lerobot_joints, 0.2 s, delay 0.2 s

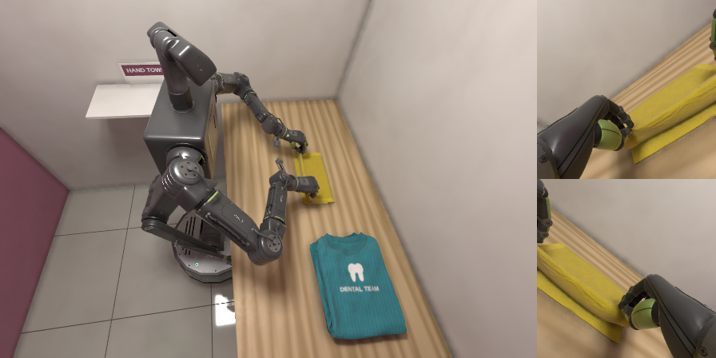R joints 59 31 -92 109 3 -66 86, 499 -29 71, 29 11 -95, 93 18 31, 0, tips 15 50 120, 22 52 124, 3 57 126, -12 49 122, -27 51 110. L joints 34 53 -65 120 -1 -63 78, 480 196 73, 32 -5 -95, -95 -3 -32, 0, tips 14 -47 121, 22 -58 126, 2 -55 125, -12 -50 121, -28 -52 109. Torso joints 462. Base. Camera 233 -625 1020, 7 56 -82, 100 -2 7
{"right_j1.pos": 58.8, "right_j2.pos": 31.5, "right_j3.pos": -91.8, "right_j4.pos": 109.3, "right_j5.pos": 3.2, "right_j6.pos": -66.1, "right_j7.pos": 86.4, "right_grip.pos": 0, "right_thumb_x.pos": 15.0, "right_thumb_y.pos": 50.0, "right_thumb_z.pos": 119.8, "right_index_x.pos": 22.3, "right_index_y.pos": 52.3, "right_index_z.pos": 124.4, "right_middle_x.pos": 2.8, "right_middle_y.pos": 56.9, "right_middle_z.pos": 125.6, "right_ring_x.pos": -12.0, "right_ring_y.pos": 49.1, "right_ring_z.pos": 121.9, "right_little_x.pos": -27.4, "right_little_y.pos": 51.2, "right_little_z.pos": 109.5, "left_j1.pos": 33.9, "left_j2.pos": 53.4, "left_j3.pos": -64.7, "left_j4.pos": 120.5, "left_j5.pos": -1.0, "left_j6.pos": -63.0, "left_j7.pos": 78.4, "left_grip.pos": 0, "left_thumb_x.pos": 14.4, "left_thumb_y.pos": -47.4, "left_thumb_z.pos": 121.3, "left_index_x.pos": 22.1, "left_index_y.pos": -57.9, "left_index_z.pos": 125.6, "left_middle_x.pos": 2.3, "left_middle_y.pos": -54.8, "left_middle_z.pos": 124.7, "left_ring_x.pos": -12.3, "left_ring_y.pos": -50.3, "left_ring_z.pos": 121.3, "left_little_x.pos": -28.1, "left_little_y.pos": -52.4, "left_little_z.pos": 109.1, "t1.pos": 461.5, "forward.pos": 0.0, "left.pos": 0.0, "turn_left.pos": 0.0}

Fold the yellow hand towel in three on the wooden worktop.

{"right_j1.pos": 56.1, "right_j2.pos": 31.7, "right_j3.pos": -92.6, "right_j4.pos": 109.3, "right_j5.pos": -1.3, "right_j6.pos": -65.9, "right_j7.pos": 88.1, "right_grip.pos": 0, "right_thumb_x.pos": 20.6, "right_thumb_y.pos": 78.5, "right_thumb_z.pos": 100.1, "right_index_x.pos": 19.1, "right_index_y.pos": 32.7, "right_index_z.pos": 114.0, "right_middle_x.pos": 4.9, "right_middle_y.pos": 43.3, "right_middle_z.pos": 118.7, "right_ring_x.pos": -12.5, "right_ring_y.pos": 49.5, "right_ring_z.pos": 121.9, "right_little_x.pos": -27.4, "right_little_y.pos": 51.2, "right_little_z.pos": 109.5, "left_j1.pos": 30.5, "left_j2.pos": 53.1, "left_j3.pos": -65.2, "left_j4.pos": 120.1, "left_j5.pos": -6.7, "left_j6.pos": -61.8, "left_j7.pos": 81.1, "left_grip.pos": 0, "left_thumb_x.pos": 20.6, "left_thumb_y.pos": -78.4, "left_thumb_z.pos": 100.9, "left_index_x.pos": 19.6, "left_index_y.pos": -33.7, "left_index_z.pos": 114.0, "left_middle_x.pos": 4.4, "left_middle_y.pos": -43.6, "left_middle_z.pos": 119.2, "left_ring_x.pos": -12.2, "left_ring_y.pos": -50.9, "left_ring_z.pos": 121.3, "left_little_x.pos": -28.0, "left_little_y.pos": -52.4, "left_little_z.pos": 109.1, "t1.pos": 461.5, "forward.pos": -0.1, "left.pos": 0.0, "turn_left.pos": 0.0}
